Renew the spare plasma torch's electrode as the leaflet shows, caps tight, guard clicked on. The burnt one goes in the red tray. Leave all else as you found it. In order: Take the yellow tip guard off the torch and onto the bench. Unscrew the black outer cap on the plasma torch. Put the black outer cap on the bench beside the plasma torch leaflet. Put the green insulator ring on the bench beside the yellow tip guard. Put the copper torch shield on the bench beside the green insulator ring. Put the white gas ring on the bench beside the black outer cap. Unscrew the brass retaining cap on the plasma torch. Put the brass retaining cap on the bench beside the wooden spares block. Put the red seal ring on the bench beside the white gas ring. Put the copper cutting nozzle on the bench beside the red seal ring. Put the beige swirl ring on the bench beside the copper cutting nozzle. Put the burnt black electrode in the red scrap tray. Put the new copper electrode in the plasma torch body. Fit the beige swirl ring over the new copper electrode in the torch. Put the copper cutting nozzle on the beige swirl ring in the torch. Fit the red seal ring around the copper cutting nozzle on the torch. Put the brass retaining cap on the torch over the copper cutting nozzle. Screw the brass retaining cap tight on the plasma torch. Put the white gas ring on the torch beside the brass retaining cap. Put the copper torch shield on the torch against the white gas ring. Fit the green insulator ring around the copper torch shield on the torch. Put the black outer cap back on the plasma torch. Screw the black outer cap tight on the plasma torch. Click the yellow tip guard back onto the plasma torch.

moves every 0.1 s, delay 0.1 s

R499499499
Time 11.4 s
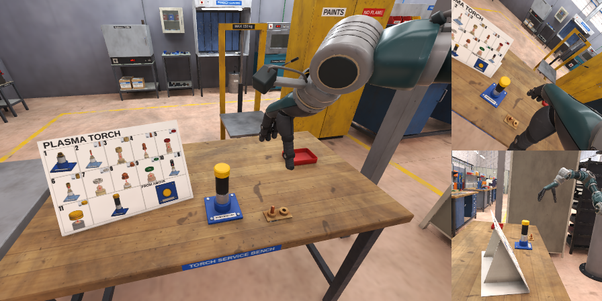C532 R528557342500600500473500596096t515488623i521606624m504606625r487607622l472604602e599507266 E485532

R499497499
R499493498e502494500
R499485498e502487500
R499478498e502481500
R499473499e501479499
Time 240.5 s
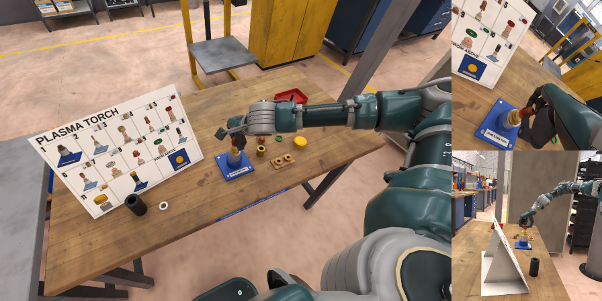C553 R508631357500600500460500592009t517530606i518564608m506545565r490542557l478541552e594556312 E476553

Rt500498500
Rt500497500i500502500
Rt500497500i500503500
Rt499495500i499506499m500500501r500500501l500500501
Rt499494500i499508499m500499505r500500503l501498503
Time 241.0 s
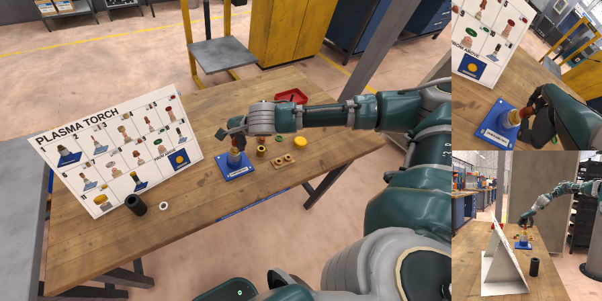C553 R508631357500600500460500592016t517526606i518568608m506545565r490542558l478541553e594556311 E476553

Rm500499507r500499504
Rm500498505l500499502
Rm500500505l500500502
Rr500500502l500500502
R499499498i500499500
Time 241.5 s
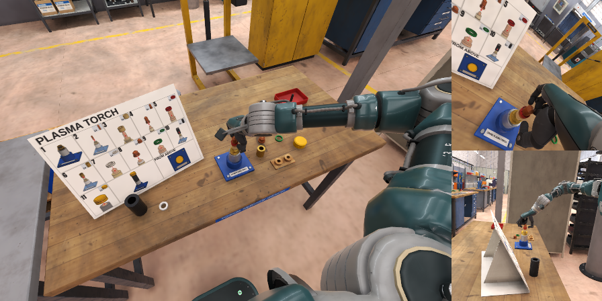C553 R508631357500600500460500592023t516521606i517574607m506543573r490541562l479539556e594556311 E476553

Rr500500502l500500502
R499498499r500500502
R499493499l500500502
R499487499r500500502
R500478498
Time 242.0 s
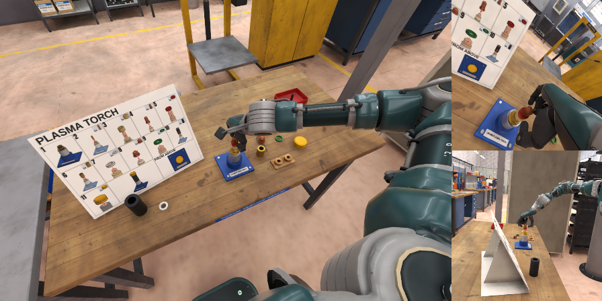C553 R508629357500600500460500592022t516521606i517573607m506544574r490541565l478539559e595555311 E476553

R500471498
R499470498
R499474499
R499482499
R499489499
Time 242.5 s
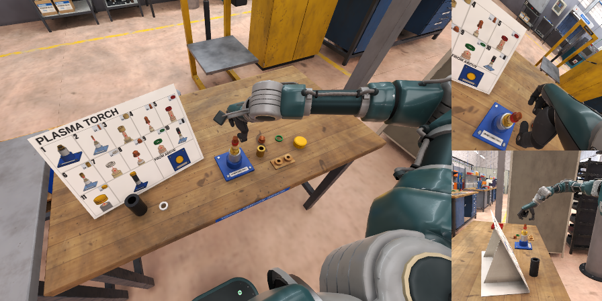C553 R508616357500600500460500592022t516521606i517573607m506544574r490541566l478539559e597552309 E476553

hold
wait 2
Rt500499501i500501502
Rt501496508i500507510m500500510
Rt501485516i501519517m499507530
Rt502475516i502524514m499535546
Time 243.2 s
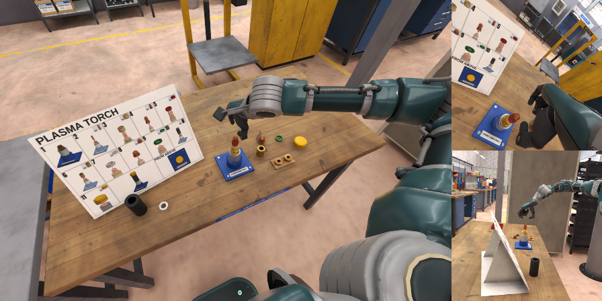C553 R508615357500600500460500592025t517520608i517575611m506543576r490541566l478539559e597552309 E476553

Rt499472509i506521507m500555539
Rt499482502i506513500m501553521
Rt497491499i505506499m501532504
Ri502502499m501514499
hold
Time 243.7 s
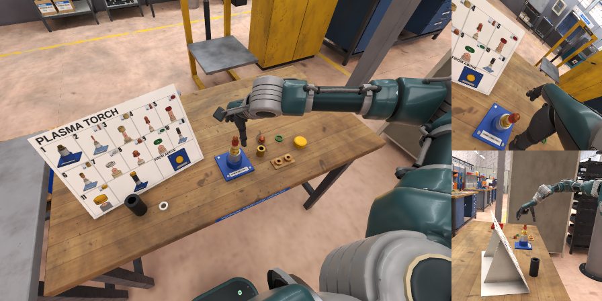C553 R508615357500600500460500592096t516488623i523602626m506603626r490541566l478539559e597552309 E476553

Rm500502500
R502500500t500504501i500498499m500493500
R508501502t500510502i500492500m500487501
R515506505t500512501i500490500m500487500
R520515507t500513500i500489500m500488500
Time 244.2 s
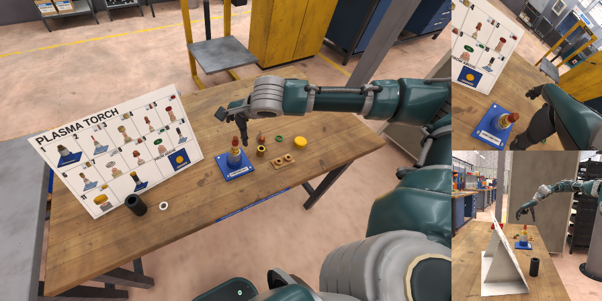C553 R511615358500600500460500592087t515495625i523596626m506597625r490541566l478539559e599552307 E476553

R523525509t500510500i500489500m500488500
R526534511t500511500i500489500m500488500e508505491
R528539511t500512500i500489500m500488500e507504492
R529541512t500510500i500496500m500495500
R528539511t500503500i500495500m500495500
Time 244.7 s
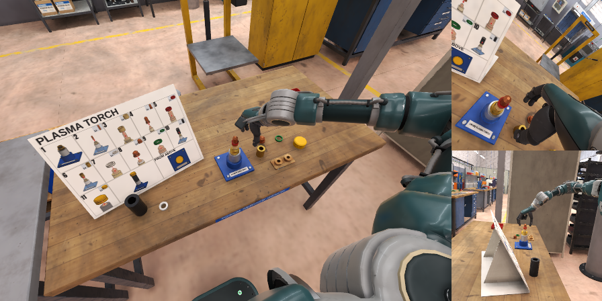C553 R522629363500600500460500592055t515511625i523581626m506581625r490541566l478539559e602555304 E476553

R525535509t500503500
R520529507t500503500
R513523505i500498499m500498499
R507515503t500501500i500499500m500499500
R503508500t500501500
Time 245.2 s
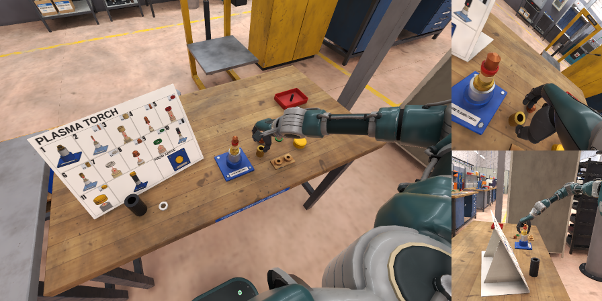C553 R534647369500600500460500592042t515518625i523575625m506575625r490541566l478539559e602558303 E476553

hold
hold
R499499499
hold
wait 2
R500504499500499500500
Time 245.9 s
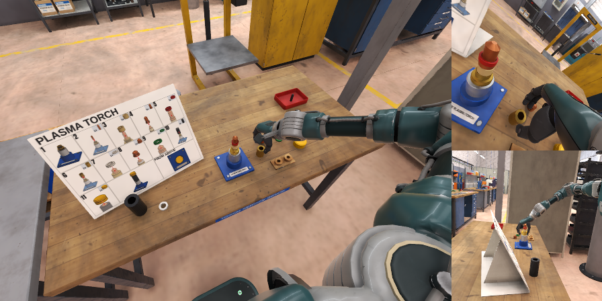C553 R534648369500600500460500592042t515518625i523575626m506575625r490541566l478539559e602558303 E476553

R500510500
R500515500
R500517499
R499512499
R499507498
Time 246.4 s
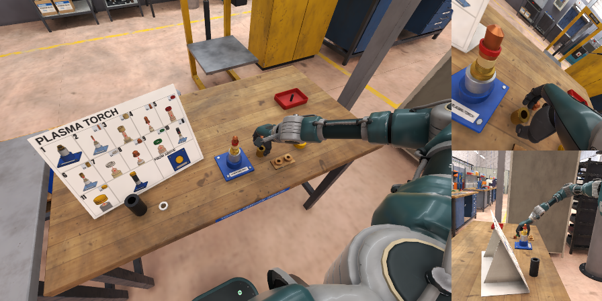C553 R535655369500600500459500591042t515518625i523575626m506575625r490541566l478539559e600561305 E476553

hold
R500501499500500499500
hold
hold
Rt500503500i500496500m500497500
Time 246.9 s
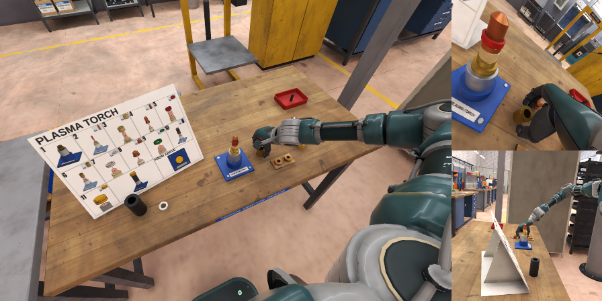C553 R535656369500600500459500591042t515518625i523575626m506575625r490541566l478539559e600561306 E476553

Rt500505500i500494500m500495500
Rt500505500i500494500m500495500
Rt500505500i500494500m500495500
Rt500505500i500494500m500495500
Rt500502500i500494500m500495500
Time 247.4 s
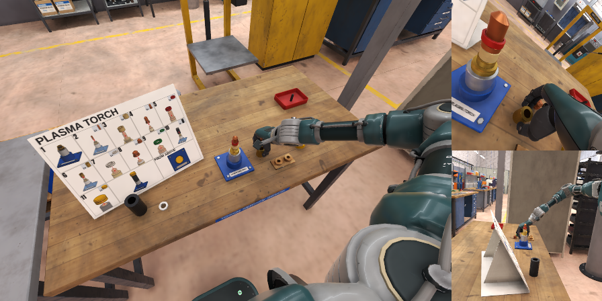C553 R535656369500600500459500591031t515523625i523569626m506569625r490541566l478539559e600561306 E476553

Rt500500499i500498500m500495500
Rt500503499i500497499m500499500
Rt501510498i500495498m500498499
Rt501517497i499492498m500496498r500500497l501500497
Rt502521495i499490497m500493497
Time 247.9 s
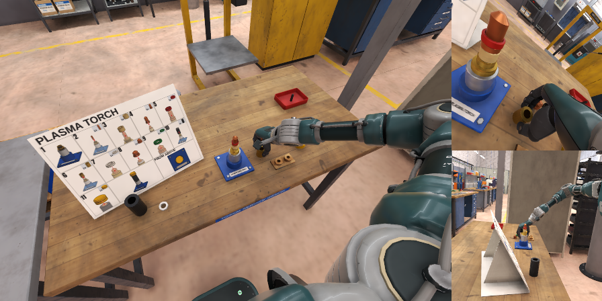C553 R535656369500600500459500591027t515523624i524565626m506565625r490541566l478539559e600561305 E476553

hold
Ri498489497m500492497r500500497l501500498
Rl500500498
Rr499500497l500500498
R499498498r499500497l500500498
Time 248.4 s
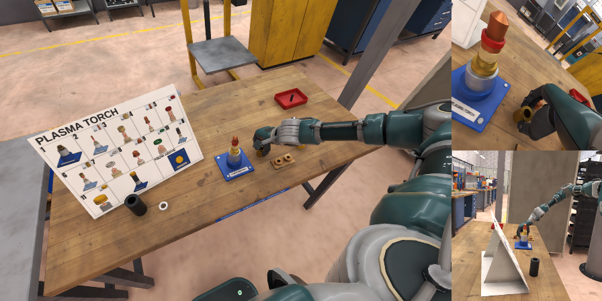C553 R535656369500600500459500591025t515525625i524565626m507565625r490540561l479539555e600561305 E476553

R498493497
R496485497r500501497l500501498
R493475496
R491466495
R489457494r500501499l500501499
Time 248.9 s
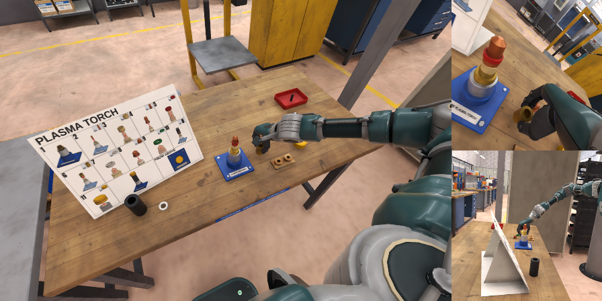C553 R532647368500600500459500591025t515525625i524565626m507565625r490541557l478540552e602559303 E476553

R487451494e507487493
R486448493e507487493
R486448493t503519495r500501499l500501499e506489495
R486448492
R485449492
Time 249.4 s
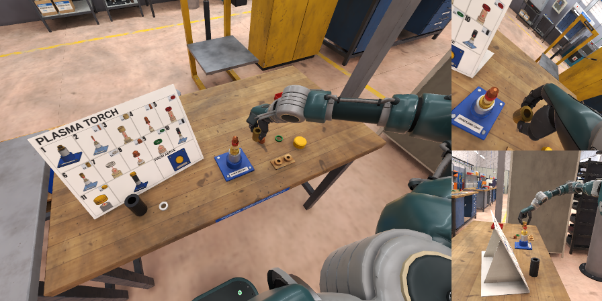C553 R526621365500600500459500591025t515525625i524565626m507565625r490542556l478542551e605553300 E476553

R477457489
R469468485
R464486483500500500500
R466501484
R476512488
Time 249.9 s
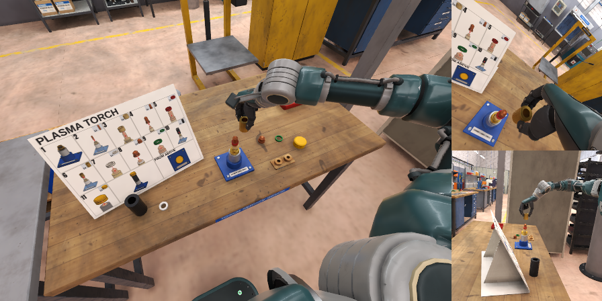C553 R512609359500600500459500591024t516525625i524566626m507564625r490543556l478542551e599551307 E476553

R486514492e493500508
R495510496
R498504498
hold
R499500498
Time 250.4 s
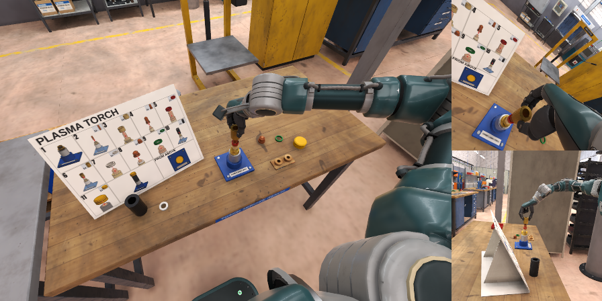C553 R508614357500600500459500591024t516525625i524566626m507564625r490543556l478542551e597551309 E476553

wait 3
R500500499500500501500
R501500500500500502500
R501501500500500502500
R500503500
R499505499
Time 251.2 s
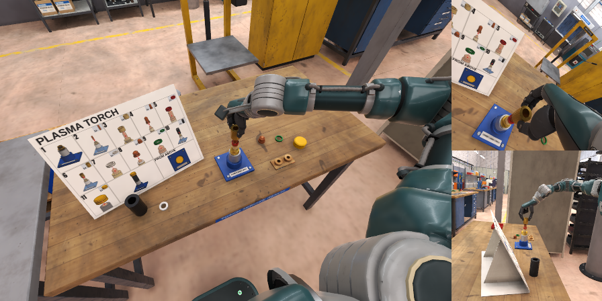C553 R508614357498600500459499591024t516525625i524566626m507564625r490543556l478542551e597552309 E476553

R499505498
R499505498
R500504498
R500505499
R499505499
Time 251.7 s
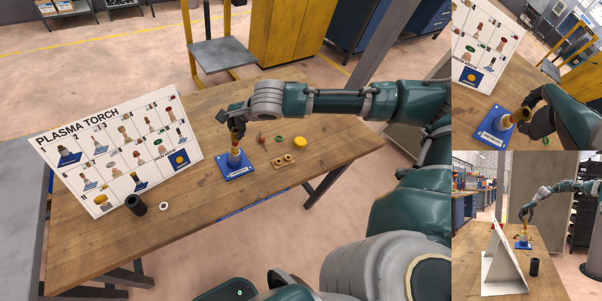C553 R508617357498600500459499591024t516525625i524566626m507564625r490543556l478542551e597552309 E476553

R499505499
R499505498
R500505498m499494498
R499504498
R499504499
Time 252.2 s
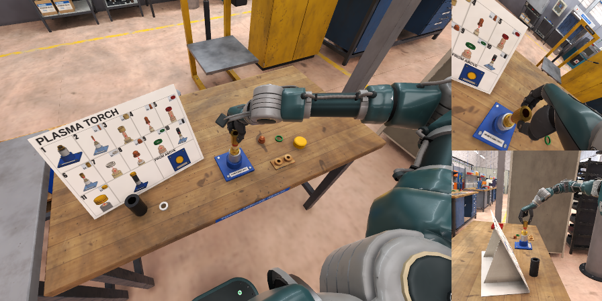C553 R509621357498600500459499591024t516525625i524566626m506564625r490543556l478542551e597553309 E476553

R499505499
R500505499
R500505499
R500505499
R499505498
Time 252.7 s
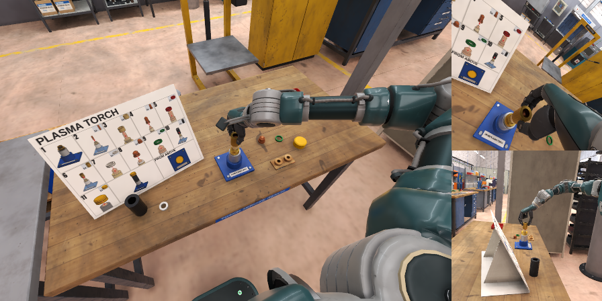C553 R508624357498600500459499591024t516525625i524566626m506564625r490543556l478542551e596554310 E476553

R499505498
R499505498
R500505499
R500504499
R499504499t501519495m500495498
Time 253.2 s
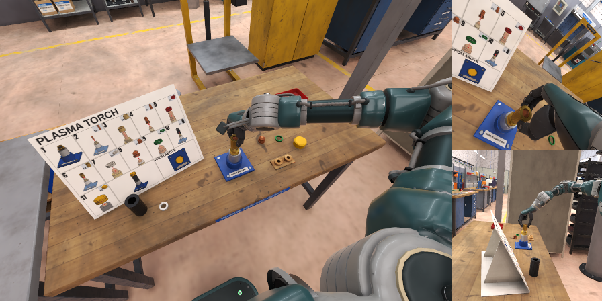C553 R508627357498600500459499591024t516525625i524566626m506564625r490543556l478542551e596555310 E476553

R499505498
R500505498
R500505498
R500503499
R500499499
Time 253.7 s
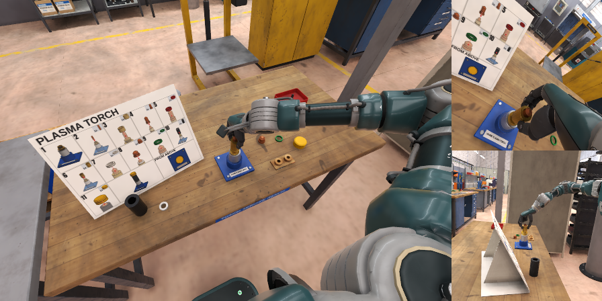C553 R508629357498600500459499591024t515526625i524566626m506564625r490543556l478542551e596556311 E476553

hold
hold
hold
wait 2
R500500498500507499500
R500500498500516498500
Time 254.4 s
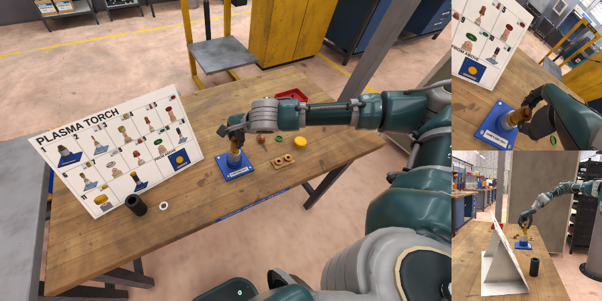C553 R509629357498600500459499591024t515526625i524566626m506564625r490543556l478542551e596556310 E476553

R500500498500529498500
R500500498500540499500
R499500499501547499500e465507526
R499500499501548499500
R500499499500548500500e460505523
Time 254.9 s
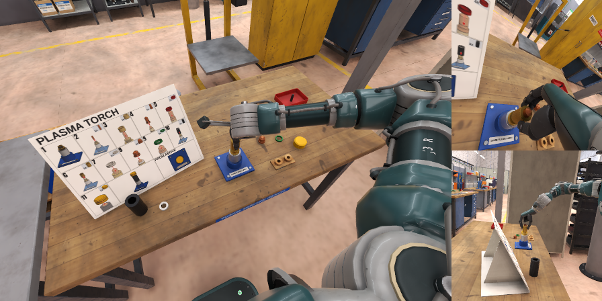C553 R509629357499600500513500599024t514526625i524566626m506564625r490543556l478542551e585559319 E476553

R500499499500545500500
R500499499500530499500
hold
Rt505519495i498488497
R500499500500500500500
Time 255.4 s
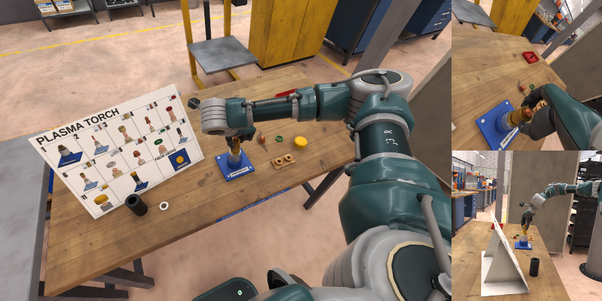C553 R509629357500600500567500574024t513526625i524565626m506564625r490543556l478542551e572561326 E476553

R500500500t504515497i499491498m500496499
R498501499t501505499i500497499m500499500
R497502499500498500500t499500500i500501500m500501500
R497502499500496500500t499499500i499502500m500502500
R497502499499491500500t500498500i499502500m500502500
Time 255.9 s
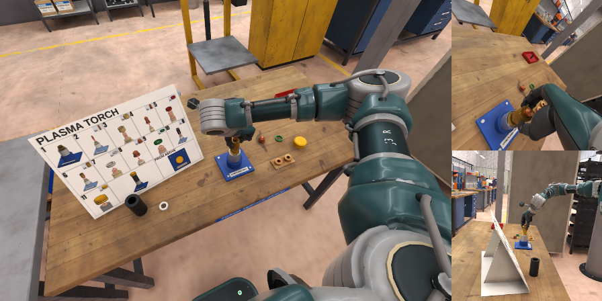C553 R508629357500600501566499575027t513524625i524566626m506565625r490543556l478542551e571562327 E476553

R498500499499479500500t500498500i500502500m500502500
R499499498500465500500t501495500i500506500m500505500r500499502l500499501
R500499498500454500500i500507499m500508499r500497503l500500503e540491479
R500499498500447500500t501497500m501506500r500498506l500499504
R500499499500444500500r500499504l501498506e544488470
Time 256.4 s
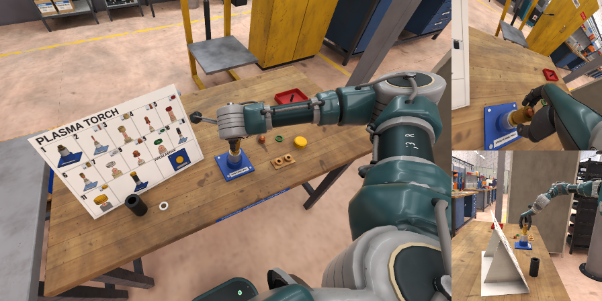C553 R508630357501600500518500598039t514519625i524573626m506573625r490540558l478542553e581559321 E476553

R500500498500445501500t501500499r500500503
R500499499500451501500r500500502l500499502
R500500499500457501500t501500500r500500502l500500502e517491485
R499499499500461501500r500500502
R499498499500464501500r500500502
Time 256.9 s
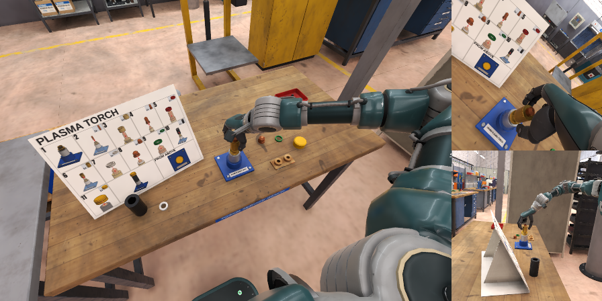C553 R508630357501600500431501572041t515519624i524575625m507575625r490540564l478540558e597554309 E476553

R500499499500467501500r500500502
R500499500500469500500i500499500r500500502l501499501
R499499499500469500500
R499499499500467500500e492501509
R499499498500466500500
